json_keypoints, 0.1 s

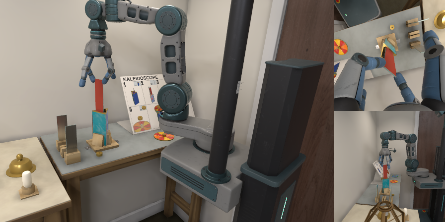R 498 217 299, 0 0 -100, 93 36 0, 33, tips 0 -24 157, 99 0 156, 0 28 157, -97 0 156. Base. Camera -386 740 518, 65 -69 -32, -71 -70 7
{"arm": {"points": [498.1, 216.9, 419.3, 473.4, 207.4, 299.4, 522.7, 226.3, 299.3], "thumb": [0.0, -24.0, 156.6], "index": [98.7, 0.0, 155.5], "middle": [0.0, 27.7, 157.3], "ring": [-96.9, 0.0, 155.8]}, "base": [0.0, 0.0, 0.000]}

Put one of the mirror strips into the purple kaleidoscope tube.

{"arm": {"points": [497.1, 217.2, 410.2, 479.4, 210.4, 290.2, 514.8, 223.9, 290.2], "thumb": [0.0, -8.4, 149.1], "index": [98.4, 0.0, 155.7], "middle": [0.0, 0.8, 143.4], "ring": [-96.9, 0.0, 155.7]}, "base": [-0.1, 0.0, 0.000]}
